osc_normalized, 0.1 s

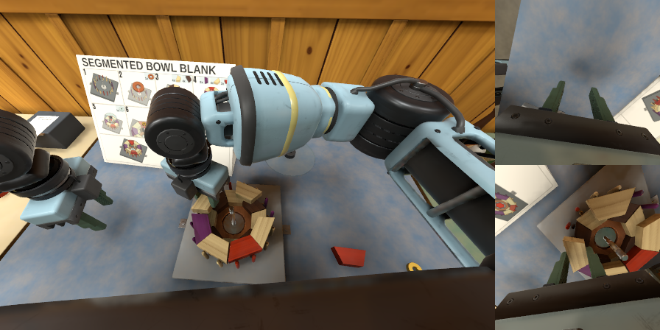R 395 75 97, 0 0 -100, -50 -86 0, 33. L 376 297 92, -1 0 -100, 99 14 0, 47. Base. Head -4 53. Camera 206 -5 457, 60 -4 -80, -7 -100 0

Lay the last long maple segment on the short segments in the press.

[-0.003, 0.004, -0.022, 0.000, 0.000, 0.000, 0.99, 0.000, 0.000, 0.000, 0.000, 0.000, 0.000, 0.15, 0.000, 0.000, 0.000, 0.000, 0.000]
